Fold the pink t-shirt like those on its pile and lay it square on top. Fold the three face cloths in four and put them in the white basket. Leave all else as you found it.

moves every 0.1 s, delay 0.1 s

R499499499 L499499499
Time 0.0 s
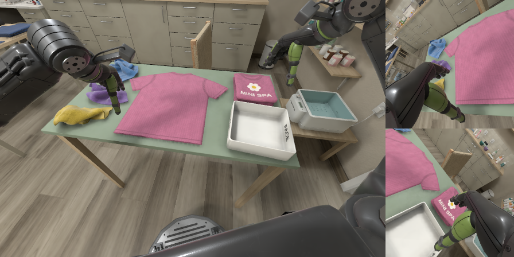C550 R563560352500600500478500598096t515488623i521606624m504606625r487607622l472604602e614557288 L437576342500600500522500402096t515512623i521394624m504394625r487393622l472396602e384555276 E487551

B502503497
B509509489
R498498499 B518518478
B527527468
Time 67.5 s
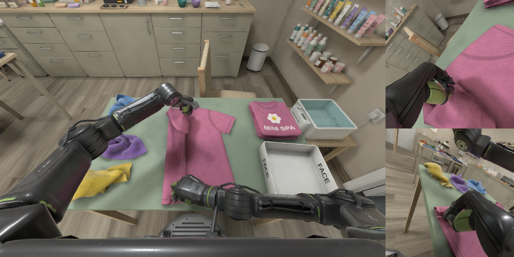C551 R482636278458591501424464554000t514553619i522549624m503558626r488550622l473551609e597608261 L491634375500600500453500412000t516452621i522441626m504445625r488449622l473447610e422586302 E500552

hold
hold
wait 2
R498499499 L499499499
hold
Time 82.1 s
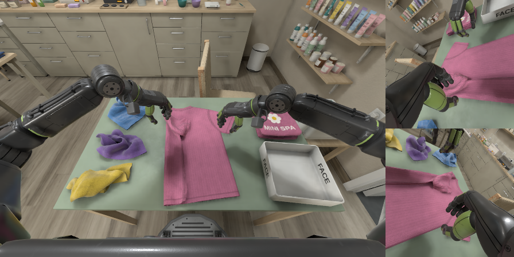C551 R530614338491600500420493559030t515524624i521570625m504569625r488570622l472572609e613568277 L466603341500600501417500444031t515476625i521430626m504430626r487430622l472428610e386574286 E500552

R523496529501500496500 L496495481500504500500
R522496528500500497500 L497496482500504500500
R520497525500500497500 L498496483500503500500
R517498521 L498497486500502500500
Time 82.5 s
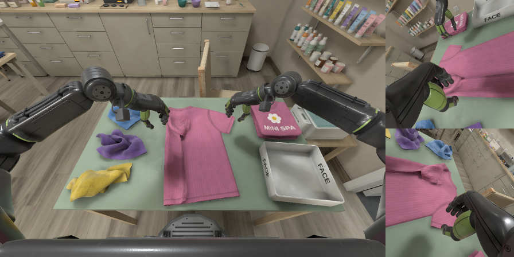C551 R541612352497600500419498559030t515524624i521570625m504569625r488570622l472572609e611566280 L465601332500600500414500449031t515476625i521430626m504430626r487430622l472428610e382572283 E500552

R514498517500500498500 L499498488500502500500
R511499513 L500499491499502500500
R508499509 L499499493
R504499504501500499500 L499499496500501500500
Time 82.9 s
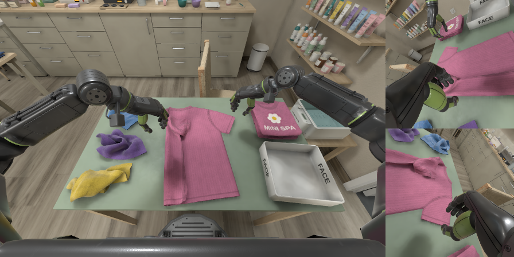C551 R547612360499600499419500559030t515524624i521570625m504569625r488570622l472572609e609566283 L464601328500600500413500452031t515476625i521430626m504430626r487430622l472428610e380572280 E500552

hold
hold
hold
R499504499e499504501 L500504499e500503500
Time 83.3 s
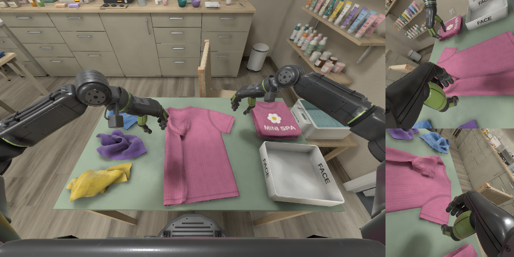C551 R548612360500600500419500559030t515524624i521570625m504569625r488570622l472572609e609566284 L464601327500600500412500452031t515476625i521430626m504430626r487430622l472428610e380572280 E500552

R500512499e499511501 L500512499e500511500
R500520499e499518501 L500520499e500518499
R500522499e499520501 L500522499e500520499
R499518499e499519501 L500518499e500518500
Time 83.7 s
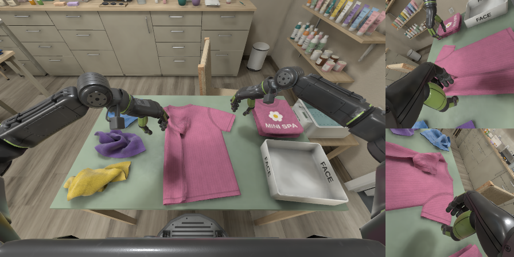C551 R548614360500600500419500559030t515524624i521570625m504569625r488570622l472572609e609566284 L464602327500600500412500452031t515476625i521430626m504430626r487430622l472428610e380572280 E500552

R500516499e499518501 L500516499e500518500
R500514499e499516501 L500514499e500517501
R500511499e500516501 L500512499e500516502
R500505499e500511501 Le500511502
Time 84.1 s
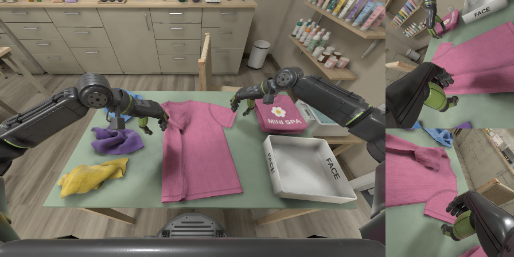C551 R548614361500600500419500559030t515524624i521570625m504569625r488570622l472572609e608565284 L464602327500600500412500452031t515476625i521430626m504430626r487430622l472428610e380571280 E500552

L500500499
hold
hold
hold
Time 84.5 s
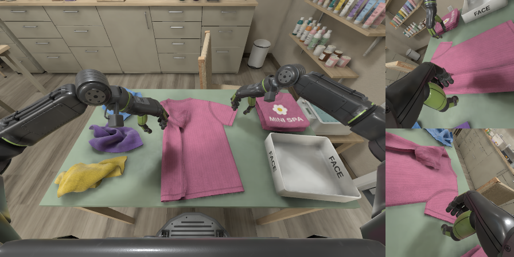C551 R548612361500600500419500559030t515524624i521570625m504569625r488570622l472572609e609565284 L464600328500600500412500452031t515476625i521430626m504430626r487430622l472428610e380571280 E500552

R500499500500498500500 L507499493500501500500
R500499501500496500500t500499500m500501500 L516499486500503500500l500499500
R500500503500493500500 L527500479500506500500
R500500504500490500500 L536501473500507499500
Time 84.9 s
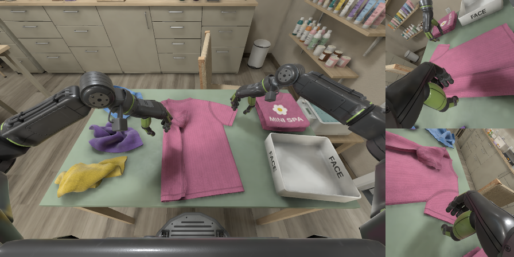C551 R548612361500600500417500557030t515524624i521570625m504570625r488570622l472572609e608566285 L467600325500600500411500454031t515476625i521430626m504430626r487430622l472428610e381572282 E500552

R500500505500488500500 L540501470500508499500
R499500505500488500500i500501500r500501500l500501500 L541501470500508500500t500501500i500499500m500499500r500499500
R499501505500488500500 L540502471500508500500
R500501506500488500500 L539503472500508500500
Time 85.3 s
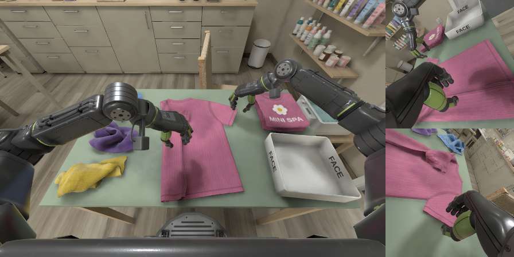C551 R547613364500600500408500540031t515524624i521570625m504570625r488571622l472573609e604567288 L486601311500600500406500466032t515476625i521430626m504430626r487429622l472427610e391576290 E500552

R499501506500489500500 L539503473500508500500
R499501506500489500500t500499500 L539504474500508500500l500499500
R499501507500488500500 L539505475500507499500
R499501507500488500500 L539506475501507499500
